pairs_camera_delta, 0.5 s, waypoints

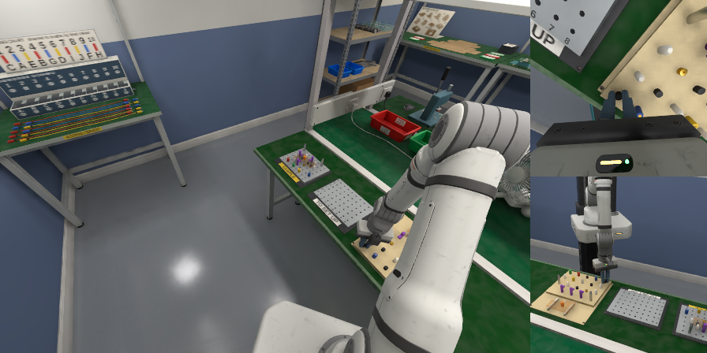R 378 258 822, -1 70 71, 97 17 -16, 12. Base. Camera 1551, 0 -70 -72

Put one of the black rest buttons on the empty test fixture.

position x=-1 y=-19 z=-13 rotation rx=+0.2 ry=+0.1 rz=+0.0 grip=-11 | base forward=-1 left=+0 turn_left=+0.0
